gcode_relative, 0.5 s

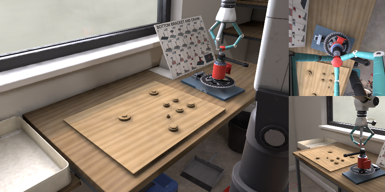R 281 -636 183, 0 0 -100, -86 52 0, 26, tips 0 -18 166, 17 10 166, -18 10 166. Base. Camera 13 477 532, 46 -76 -46, -86 -52 0

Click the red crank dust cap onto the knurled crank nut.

G91 G1 X-1.8 Y-14.4 Z-14.8 A0.0 B0.1 C-0.5 S10.6
